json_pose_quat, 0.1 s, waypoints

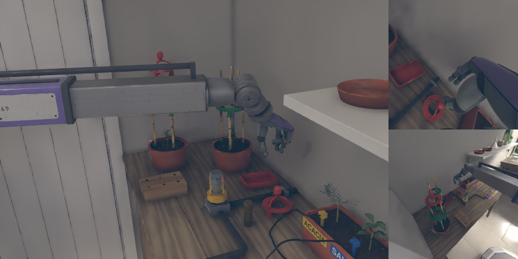R 814 -416 183, -1 2 -100, 99 -14 -1, 35, tips 15 23 122, 24 72 123, 6 73 123, -9 32 78, -18 32 70. Base. Camera 71 -1038 639, 56 74 -37, 79 -62 -5
{"arm": {"position": [0.814, -0.416, 0.183], "rotation": [0.008, -0.754, -0.656, -0.003], "gripper": 0.035, "thumb": [0.015, 0.023, 0.122], "index": [0.024, 0.072, 0.123], "middle": [0.006, 0.073, 0.123], "ring": [-0.009, 0.032, 0.078], "little": [-0.018, 0.032, 0.070]}, "base": [0.000, 0.000, 0.000]}

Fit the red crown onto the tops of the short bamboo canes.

{"arm": {"position": [0.801, -0.450, 0.148], "rotation": [0.002, -0.766, -0.643, -0.001], "thumb": [0.015, 0.022, 0.122], "index": [0.024, 0.073, 0.123], "middle": [0.006, 0.072, 0.123], "ring": [-0.009, 0.031, 0.078], "little": [-0.017, 0.032, 0.070]}, "base": [0.001, 0.001, 0.000]}
